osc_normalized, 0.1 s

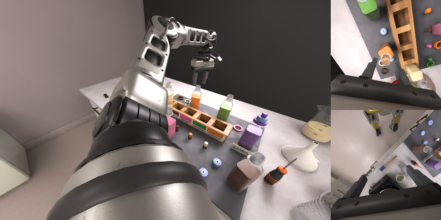R 340 -72 380, 0 0 -100, 0 100 0, 110. L 416 614 203, 0 0 -100, -100 -3 0, 48. Base. Head 74 37. Camera 64 83 463, 22 77 -60, 96 -28 0

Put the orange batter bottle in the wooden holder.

[0.000, 0.000, 0.000, 0.000, 0.000, 0.000, -1.00, 0.001, 0.000, -0.013, 0.000, 0.000, 0.000, 0.12, 0.000, 0.000, 0.000, 0.000, 0.000]
